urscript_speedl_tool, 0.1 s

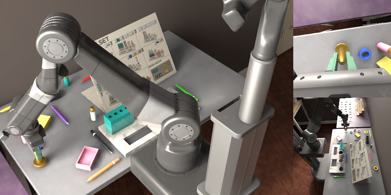R -415 1064 883, -1 100 0, -59 0 81, 22. Base. Camera 1926, -1 67 74, 100 2 0

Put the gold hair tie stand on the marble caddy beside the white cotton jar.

speedl(in_tool([-0.021, -0.002, -0.080, 0.00, 0.00, 0.00]), a=5)
rq_move(254)
set_base([0.000, 0.000, 0.00])
